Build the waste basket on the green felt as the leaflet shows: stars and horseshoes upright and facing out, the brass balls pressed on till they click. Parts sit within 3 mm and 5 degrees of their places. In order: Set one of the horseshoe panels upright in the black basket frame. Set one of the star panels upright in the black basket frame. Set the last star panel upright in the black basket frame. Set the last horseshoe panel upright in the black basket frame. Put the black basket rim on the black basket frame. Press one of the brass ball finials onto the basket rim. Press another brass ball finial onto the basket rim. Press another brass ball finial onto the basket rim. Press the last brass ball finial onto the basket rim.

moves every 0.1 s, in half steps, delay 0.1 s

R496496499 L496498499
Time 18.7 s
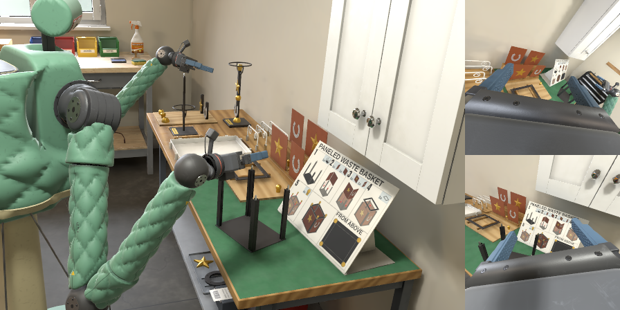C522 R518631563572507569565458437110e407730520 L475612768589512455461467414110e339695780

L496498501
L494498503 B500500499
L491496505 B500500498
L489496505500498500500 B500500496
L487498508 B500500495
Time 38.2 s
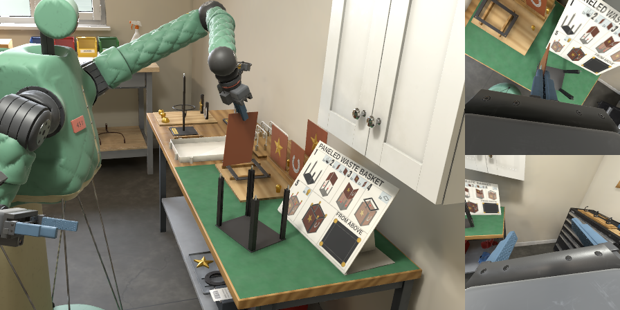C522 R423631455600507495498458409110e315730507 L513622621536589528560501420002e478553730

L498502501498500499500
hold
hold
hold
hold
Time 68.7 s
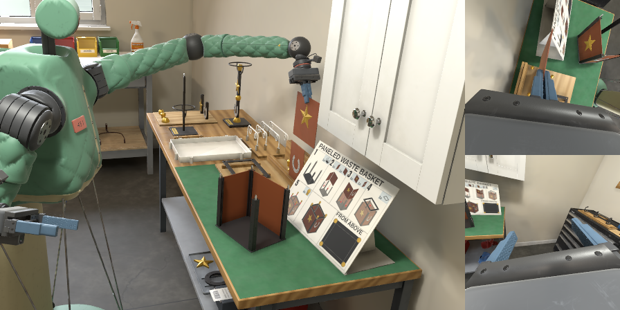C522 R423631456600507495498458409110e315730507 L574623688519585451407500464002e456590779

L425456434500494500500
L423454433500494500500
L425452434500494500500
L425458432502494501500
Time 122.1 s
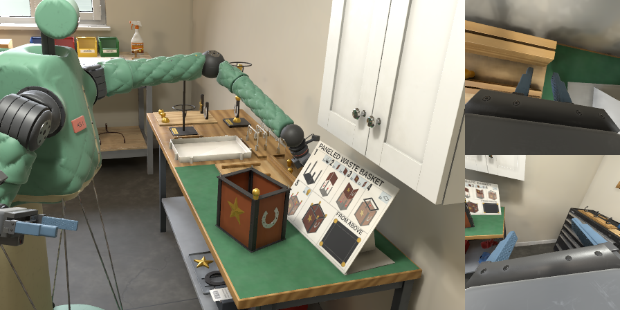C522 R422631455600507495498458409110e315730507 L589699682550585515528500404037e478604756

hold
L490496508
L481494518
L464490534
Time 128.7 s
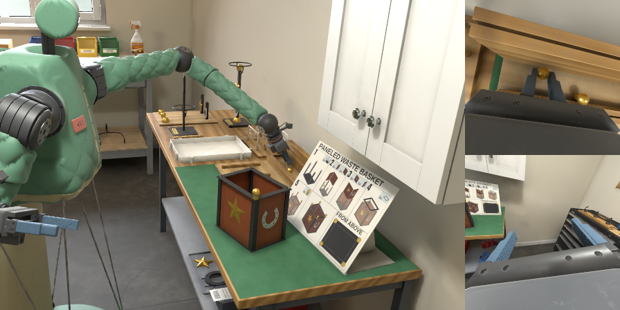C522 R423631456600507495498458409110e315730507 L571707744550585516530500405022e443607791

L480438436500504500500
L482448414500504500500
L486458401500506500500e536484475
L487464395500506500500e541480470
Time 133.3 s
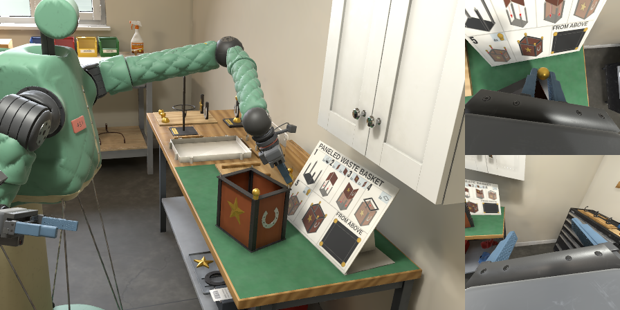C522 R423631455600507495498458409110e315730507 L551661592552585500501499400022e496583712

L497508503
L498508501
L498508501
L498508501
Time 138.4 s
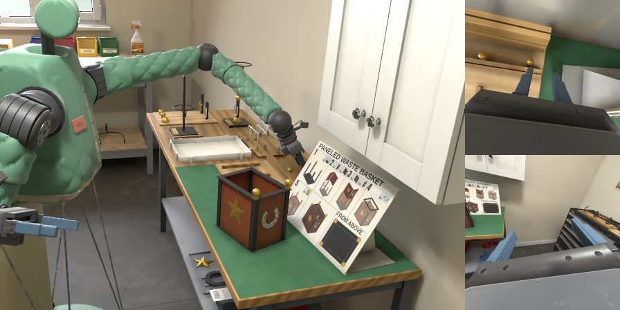C522 R423631455600507495498458409110e315730507 L577686679550585514527500404037e473598763

L532550550501494498500
L522542535
L511530522
L504514509
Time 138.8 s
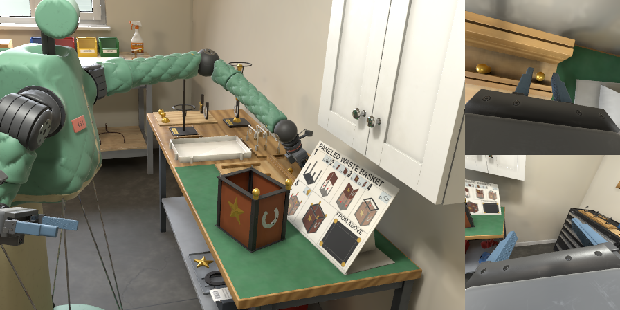C522 R423631455600507495498458409110e315730507 L584698689550585516530500405037e473604764

hold
L496500499
hold
hold
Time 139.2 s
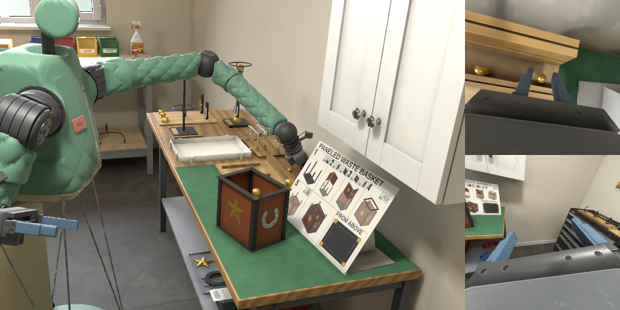C522 R423631455600507495498458409110e315730507 L584699689550585516530500405037e473606764

L498496499
hold
L499496498
L499496496
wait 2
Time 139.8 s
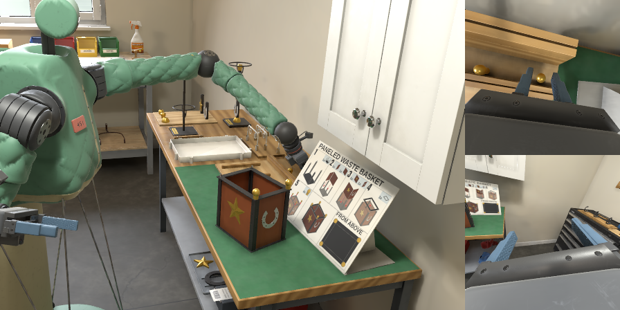C522 R423631455600507495498458409110e315730507 L584699688550585516530500405037e473606763

hold
L496510499
L497526497500498500500
L497544497e515520481
L499550496e515524481
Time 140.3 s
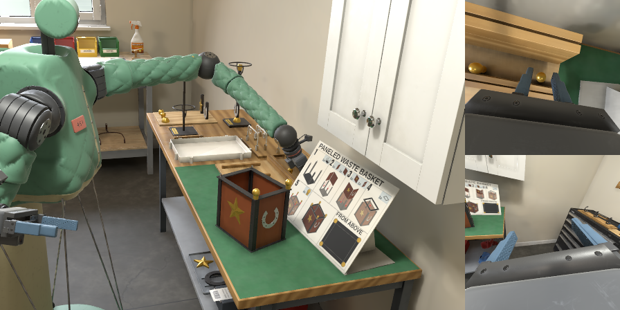C522 R422631455600507495498458409110e315730507 L584703688550585516531500405037e474607763

L499540498e512524485
L498522499e510514486
L498504501e507506491
hold
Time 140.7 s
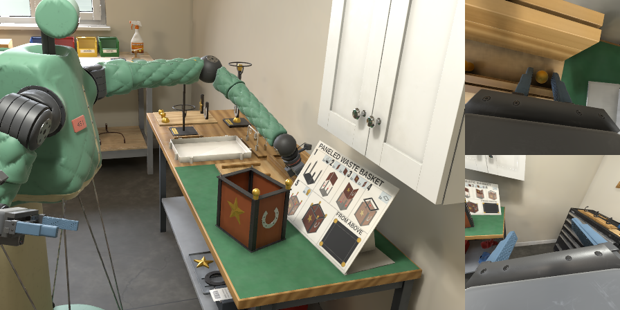C522 R423631455600507495498458409110e315730507 L584711688550585516531500405037e475611760

L498496501
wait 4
L498498501
hold
hold
hold
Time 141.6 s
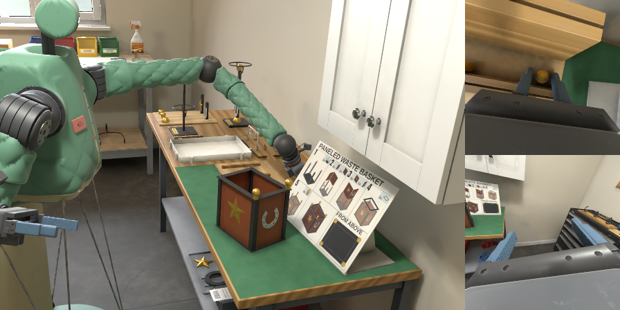C522 R423631455600507495498458409110e315730507 L584711688550585516531500405037e475611761

L500496500500500500463
hold
L498498501
hold
hold
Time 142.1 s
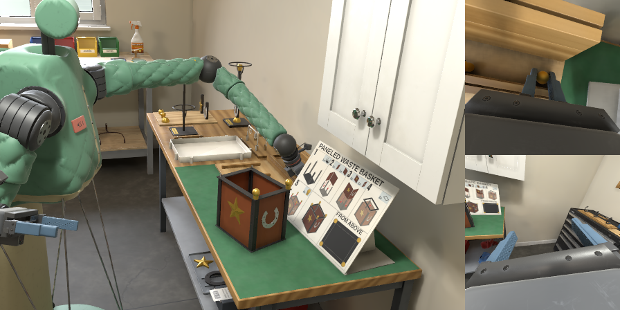C522 R423631455600507495498458409110e315730507 L584711688550585516531500405022e475611761

hold
L498492501
L498480501
L498458499
L497436497
L488420491500502500500e495464505
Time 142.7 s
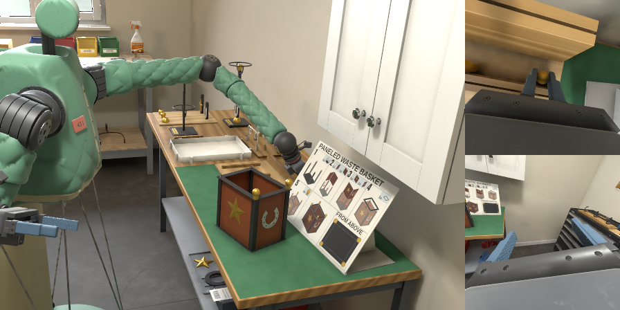C522 R423631455600507495498458409110e315730507 L584707688550585516531500405022e475609762

L477416479e495460503
L462418465500504500500e492464506
L445428450500506500500e495474503
L433438440500508500500e495476503
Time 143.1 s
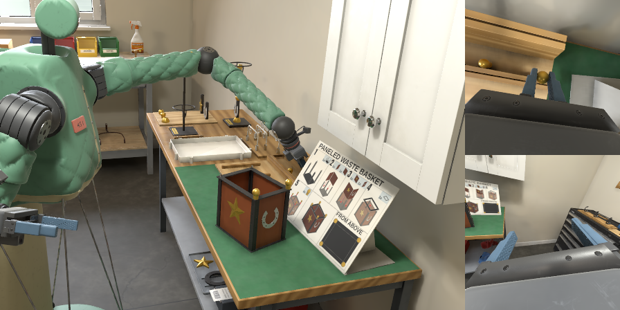C522 R422631455600507495498458409110e315730507 L579690684551585515529500404022e472601764

L429444435500508500500e499472498
L427446434498508499500e502474492
L425446432498508501500e505478489
L427446432499510502500e505476491
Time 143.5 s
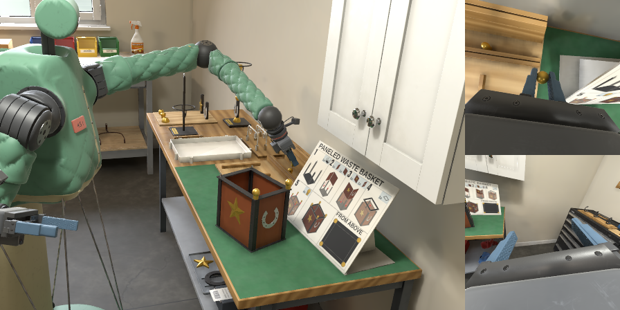C522 R423631455600507495498458409110e315730507 L565678670552585512523500403022e470595765

L427446434500510500500e509474482
L427448434500508500500e509472484
L425446434498508501500e513476477
L425448432499508502500e515474475
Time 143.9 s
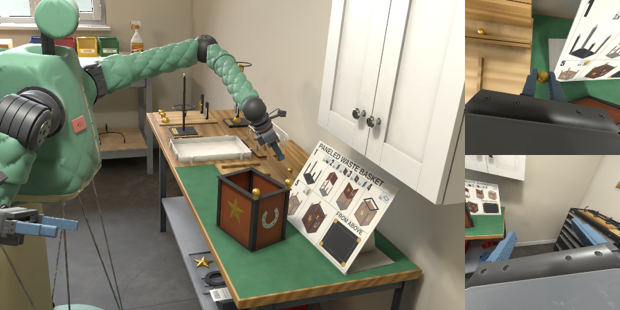C522 R423631455600507495498458409110e315730507 L549667656552585508517499401022e471589763

L427452432500508500500e519474470
L425460432500508500500e520474466
L420468428498508499500e523478461
L418480428498508499500e527482455
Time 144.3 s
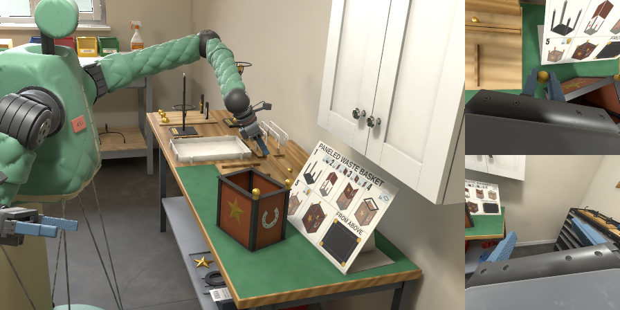C522 R423631455600507495498458409110e315730507 L534658641553585505511499401022e474583757

L416490427499510502500
L418494428499510502500
L416496427500508500500e538492436
L418502430500508500500e538490430
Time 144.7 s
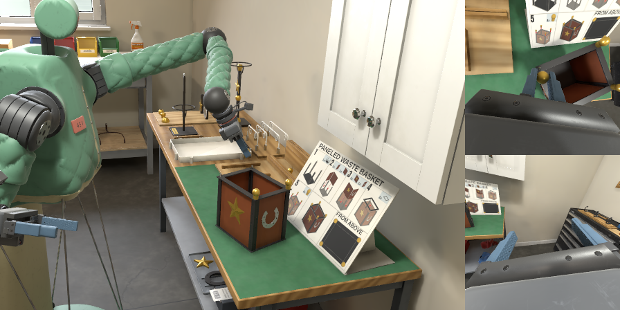C522 R423631455600507495498458409110e315730506 L517655625553585501504499400022e480580747

L427504434500508500500e536494431
L436510445498506501500e530504442
L452516462498504501500e523508453
L470518479
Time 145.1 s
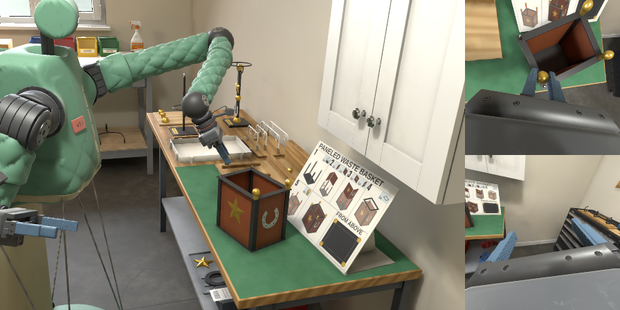C522 R423631455600507495498458409110e315730507 L501657611553585498499498400022e487578733

L488514492500502500500
L496508499
hold
hold
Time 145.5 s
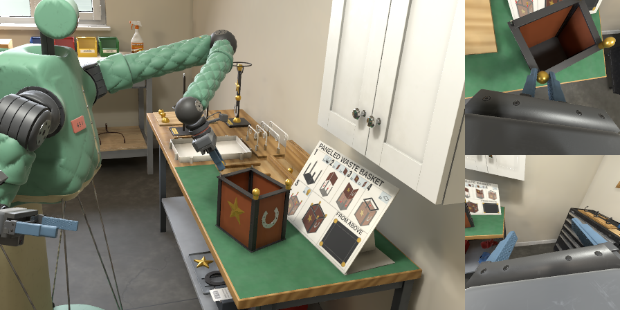C522 R423631455600507495498458409110e315730507 L498660608552585497498498400022e489579729

hold
L497500503
L495504503
L495508503
L497508503
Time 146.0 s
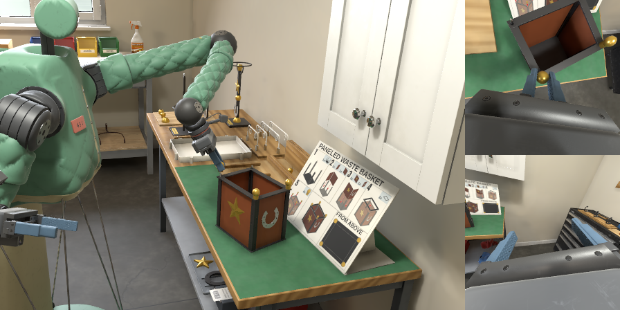C522 R422631455600507495498458409110e315730507 L497661608552585497498498400022e490580729

L499508504
L498508501
L498508501
L498510501
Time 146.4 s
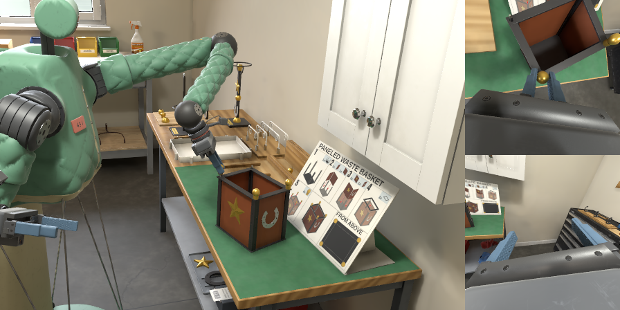C522 R423631455600507495498458409110e315730507 L497663608552585497498498400022e490582728

L498512501
L498510501
L498508501
L498514501
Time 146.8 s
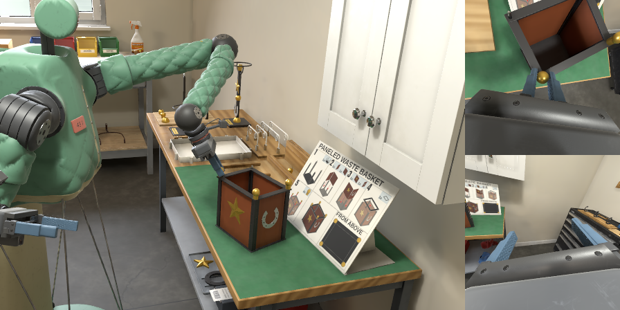C522 R423631455600507495498458409110e315730507 L497666608553585497498498400022e491583728

L498518501e504510499
L498496501500500500500e501500498
Le501506502
hold
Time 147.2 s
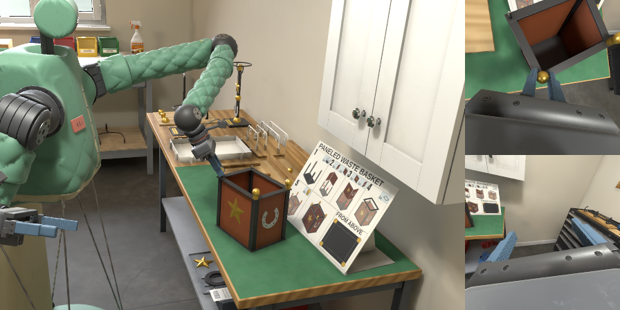C522 R422631455600507495498458409110e315730507 L497666608553584497498498400022e491583728

hold
hold
hold
L496496501500502500515
hold
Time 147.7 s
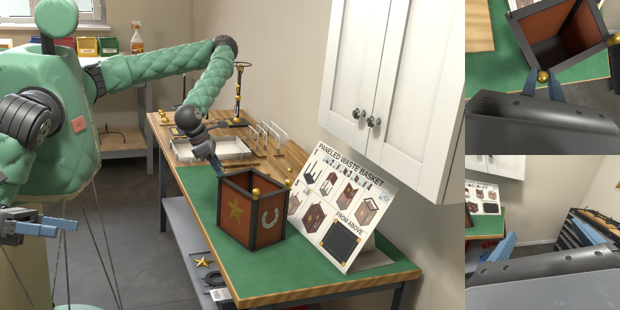C522 R423631455600507495498458409110e315730507 L497666608553585497498498400022e491584728

hold
L498498501500500500500
L499496502
L499484502
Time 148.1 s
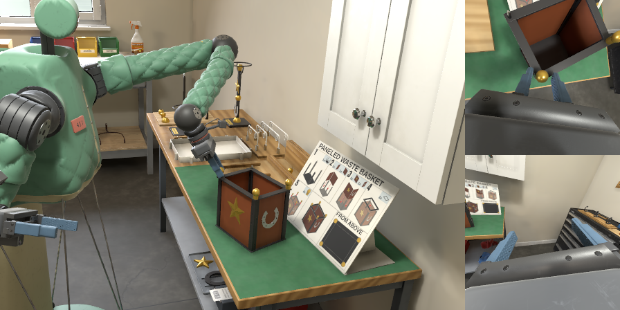C522 R422631455600507495498458409110e315730507 L497666608553585497497498400037e491584728

L499468504
L499448504e490470508
L502434509e484462514
L511436522499498502500e477468529
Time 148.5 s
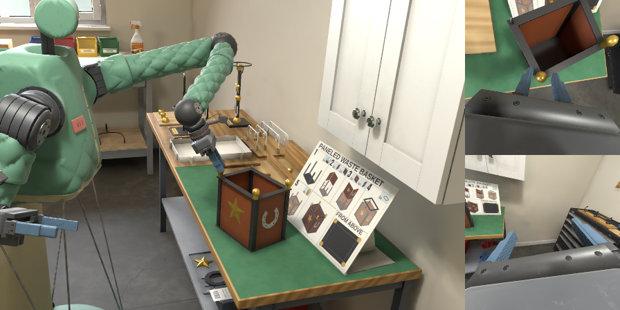C522 R423631455600507495498458409110e315730507 L498660608553585497497498400037e489581730

L522456539499496504500e473482546
L537486562501494504500
L547514577501494504500
L553530585499494504500
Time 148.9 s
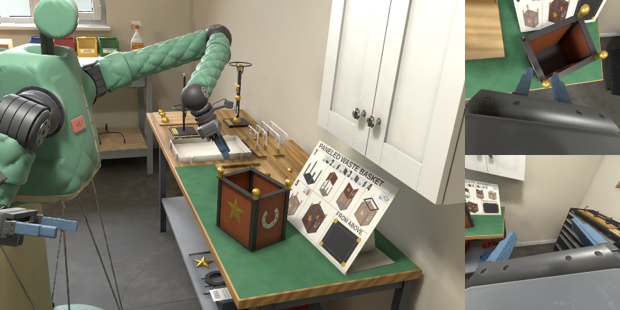C522 R422631455600507495498458409110e315730507 L502651616551586498500498400037e484576739

L556534590499492504500e462538579
L554534590501492504500e461528566
L556536590500492506500e460530564
L555536588500492506500e460532562
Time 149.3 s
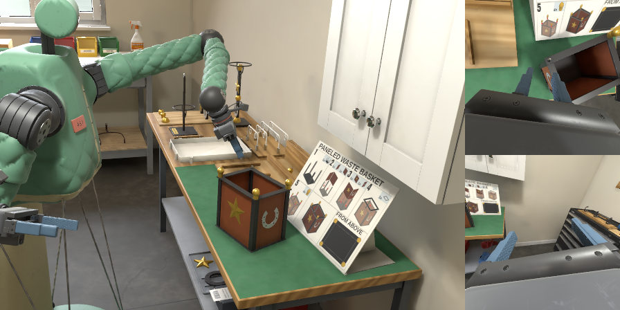C522 R423631455600507495498458409110e315730507 L514658634548588501505498400037e475583756

L553536587501494504500e462528556
L554538590501494504500e463530550
L554536590501492504500e468528541
L555534588501492504500e468528541
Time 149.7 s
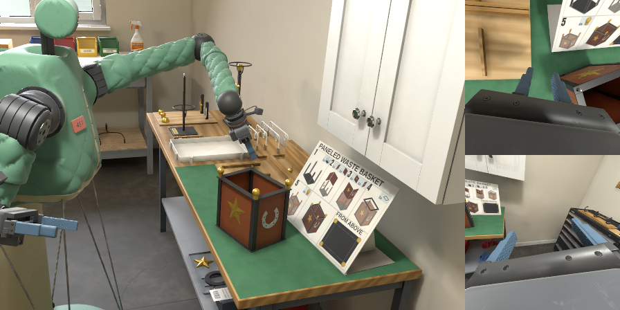C522 R422631455600507495498458409110e315730507 L527667653544590503510499401037e466590769

L555534588498492506500e470526535
L553536587498492506500e473526530
L555536588501492504500e479522523
L555534586501494504500e482520520
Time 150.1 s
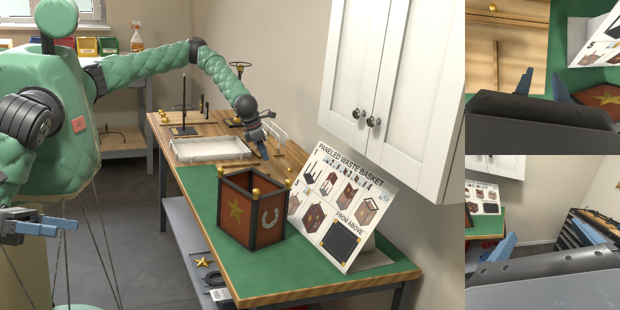C522 R423631455600507495498458409110e315730507 L539675672539592505516499401037e459595777

L555534586499494504500e486520515
L555536588499492504500e489516511
L555536588501492504500
L557534588500492506500
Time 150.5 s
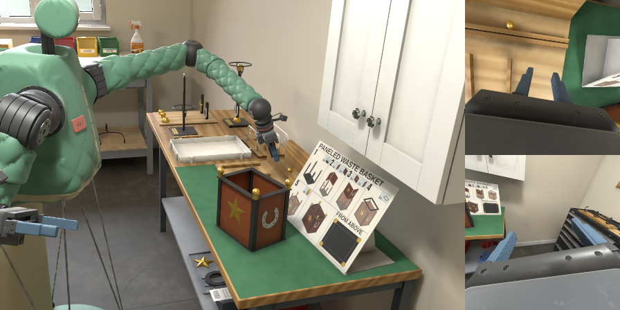C522 R423631455600507495498458409110e315730507 L551684690536593507521499402037e455599781

L553532585498492506500
L552536583499492504500
L546536575499494502500e510512492
L534534557501496502500e510510492
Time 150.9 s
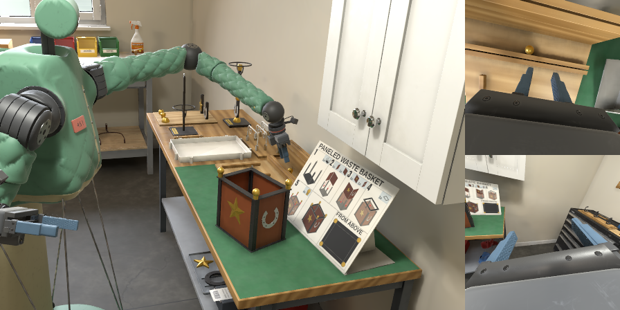C522 R423631455600507495498458409110e315730507 L563692709531595508527499404037e454603783

L525524538e510514492
L511520520500498500500e510514492
L502512507500498500500e511506491
Re503500490 L500502500e510502492
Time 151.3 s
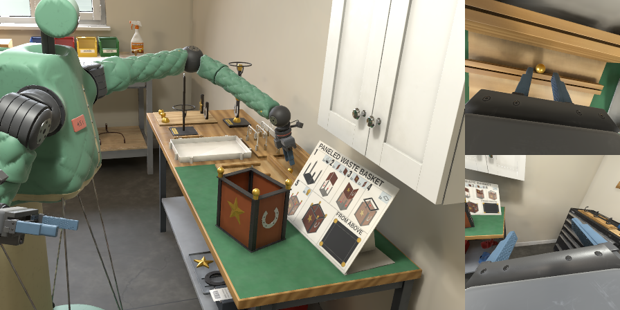C522 R423631456600507495498458409110e315730507 L569699719529595509529500404037e455605782

hold
hold
hold
hold
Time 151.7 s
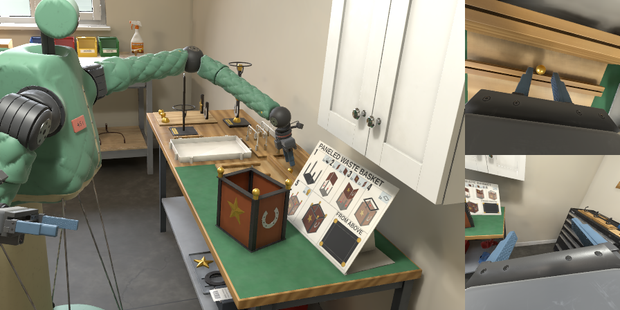C522 R423631455600507495498458409110e315730507 L569699719529595509530500404037e455605782

hold
L497496497
hold
L499494498
hold
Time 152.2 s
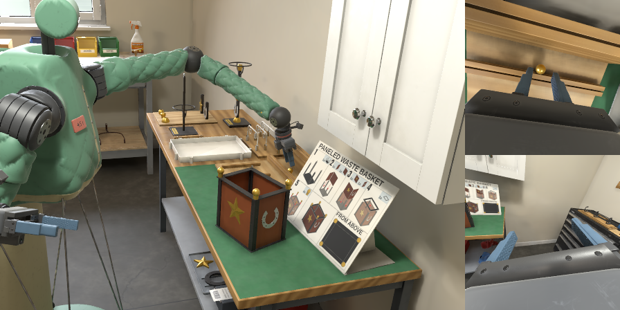C522 R423631455600507495498458409110e315730507 L569700718529595509529500404037e455605782

hold
L498498499
L498502499
L499506502
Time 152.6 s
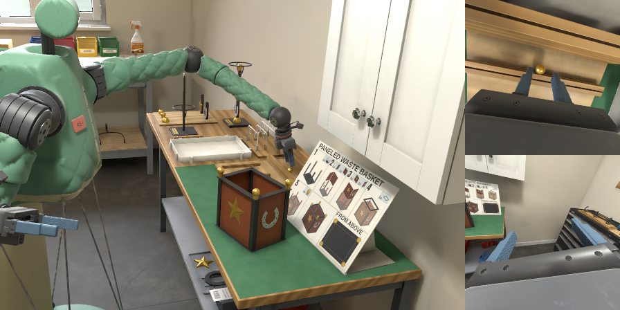C522 R423631455600507495498458409110e315730507 L569700718529595509529500404037e455605782

L503512503
L505516504
L505512504
L503506503
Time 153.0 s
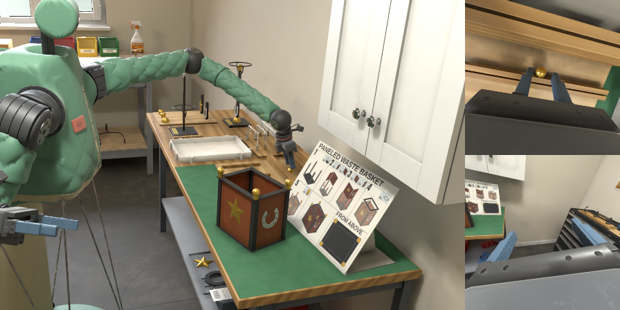C522 R423631455600507495498458409110e315730507 L570703719529595509529500404037e456607781

L500502500
hold
hold
hold
L498500499
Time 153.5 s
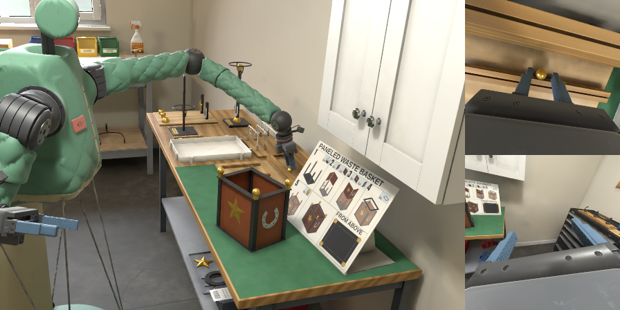C522 R423631455600507495498458409110e315730507 L571704720529595509529500404037e456607781

L498504499
L498506499
L498506499
L498508499
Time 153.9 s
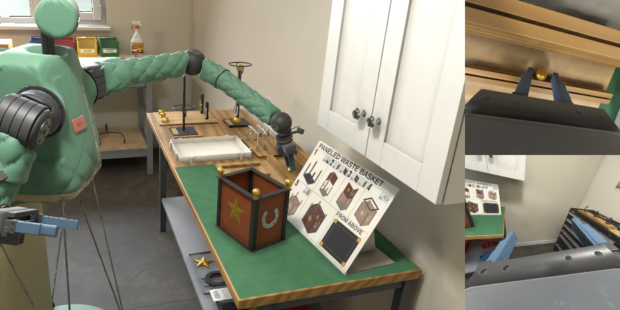C522 R423631455600507495498458409110e315730507 L571706720529595509529500404037e457608780

L498508499
L498508499
L498508499
L498508499
